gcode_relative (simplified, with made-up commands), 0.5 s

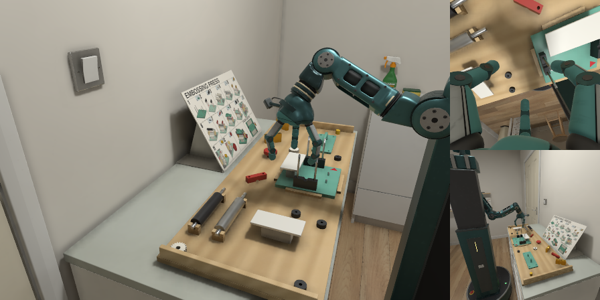R 45 -455 158, -1 0 -100, -62 78 1, 98, tips 0 -57 152, 49 29 152, -50 29 152. Base. Camera 834 -300 528, -83 -37 -42, -41 91 -1

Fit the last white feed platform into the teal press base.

G91 G1 X67.5 Y6.0 Z-21.9 A-0.1 B-0.1 C20.5 S97.8
